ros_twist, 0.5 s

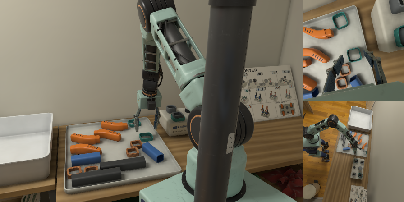R 601 -180 70, 24 -7 -97, -30 -95 -1, 77. Base. Camera -317 415 608, 77 -52 -35, -56 -83 1

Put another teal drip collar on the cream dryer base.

twist: {linear: {x: -0.001, y: 0.000, z: -0.073}, angular: {x: 0.00, y: 0.00, z: 0.00}}
gripper: {position: 0.077}
cmd_vel: {linear: {x: 0.000, y: 0.000}, angular: {z: 0.000}}
